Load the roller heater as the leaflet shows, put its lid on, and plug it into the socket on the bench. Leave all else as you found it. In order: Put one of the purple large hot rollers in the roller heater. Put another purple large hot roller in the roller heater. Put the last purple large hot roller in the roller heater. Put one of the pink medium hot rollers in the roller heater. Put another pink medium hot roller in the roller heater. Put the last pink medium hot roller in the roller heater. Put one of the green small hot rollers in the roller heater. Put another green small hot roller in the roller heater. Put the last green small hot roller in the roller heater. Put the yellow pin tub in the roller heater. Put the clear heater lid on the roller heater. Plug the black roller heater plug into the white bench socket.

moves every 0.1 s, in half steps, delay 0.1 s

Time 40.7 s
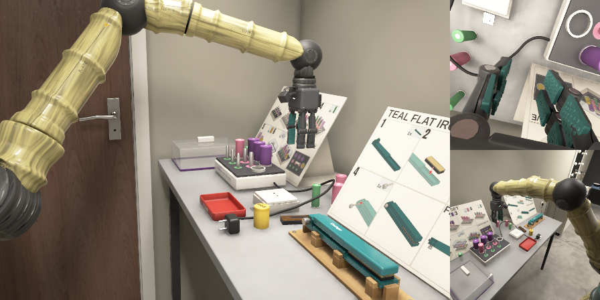C513 R553560529499600499470500595049e436475510

R584542463499500498500
R581542466
R575540471
R555530477
R533516486501500497503
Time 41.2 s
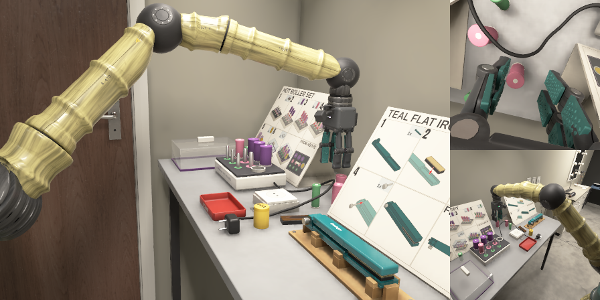C513 R575571520499600499470500595050e458485505

R513504495e511512500
hold
R496494500
R494494502
hold
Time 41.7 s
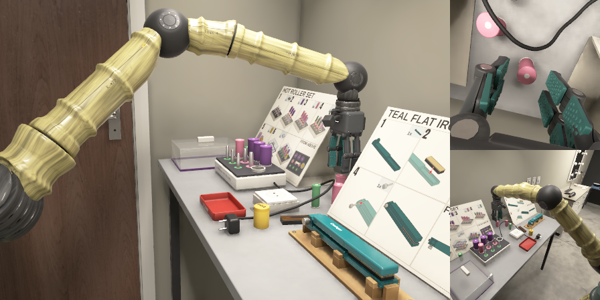C513 R579572519500600500470500595053e461487504

hold
hold
hold
hold
hold
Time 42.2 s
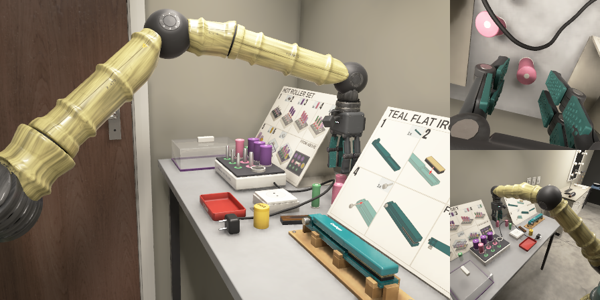C513 R579573519500600500470500595053e462488504

hold
R497498499
R499500498
hold
R496496502
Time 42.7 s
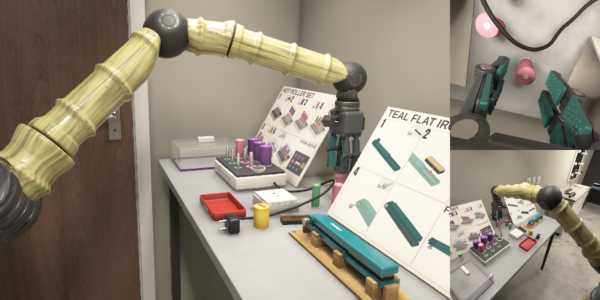C513 R578573519500600500470500595053e462488504

hold
hold
R500508500
R498516501
R498528501
